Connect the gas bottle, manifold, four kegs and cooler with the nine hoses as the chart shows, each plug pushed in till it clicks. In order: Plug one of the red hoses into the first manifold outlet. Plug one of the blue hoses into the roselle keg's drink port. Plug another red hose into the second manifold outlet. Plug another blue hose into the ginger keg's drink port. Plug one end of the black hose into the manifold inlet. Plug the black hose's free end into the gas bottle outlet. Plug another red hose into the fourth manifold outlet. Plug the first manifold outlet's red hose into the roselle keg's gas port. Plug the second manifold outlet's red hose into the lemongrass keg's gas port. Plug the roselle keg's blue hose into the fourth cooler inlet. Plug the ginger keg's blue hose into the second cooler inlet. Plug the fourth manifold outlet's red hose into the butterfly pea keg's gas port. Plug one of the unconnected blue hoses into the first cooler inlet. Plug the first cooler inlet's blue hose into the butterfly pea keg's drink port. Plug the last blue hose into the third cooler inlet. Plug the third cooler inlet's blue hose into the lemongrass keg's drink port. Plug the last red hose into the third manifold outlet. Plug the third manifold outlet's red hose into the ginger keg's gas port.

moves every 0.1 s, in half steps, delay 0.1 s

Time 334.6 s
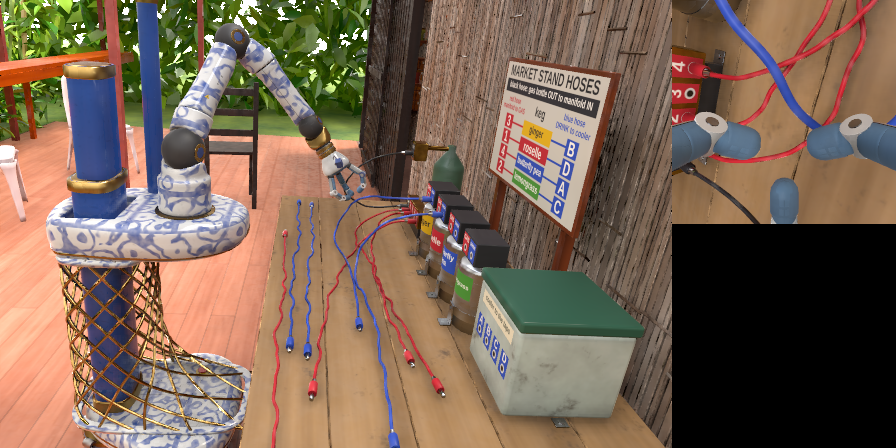C521 R518621625558579481425561524032t500476633i520512633m479512632e424514626

B498470500
B498462500
B497455500
B496448500
B496444500
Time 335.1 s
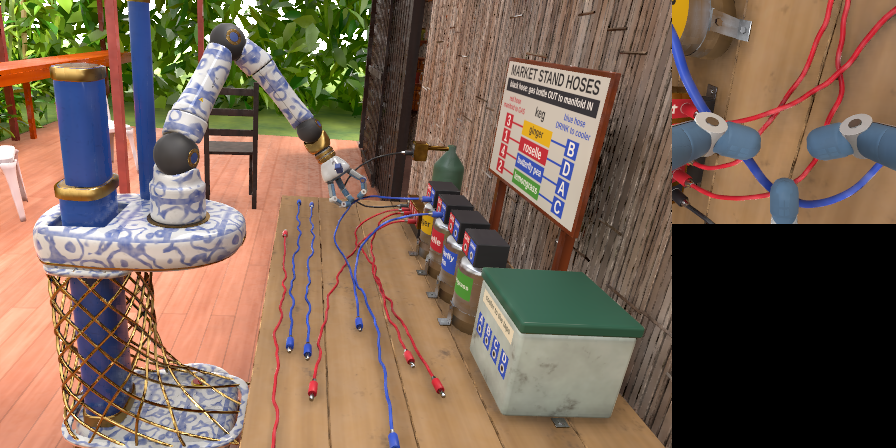C521 R517621605558579481425561524032t500476633i520512633m479512632e423514603

B496440500
B496439500
B496439500
B496440500
B496444500
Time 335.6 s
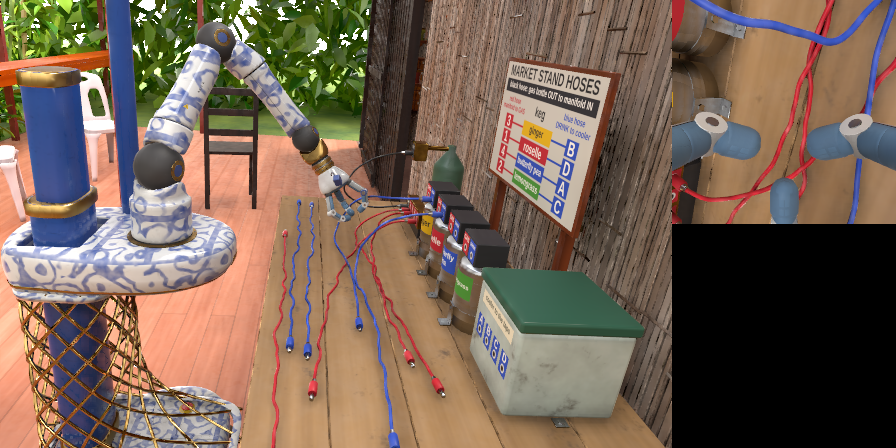C521 R516621574558579481425561524032t500476633i520512633m479512632e422514571

B496448500
B497455500
B498462501
B498471500
B498479500
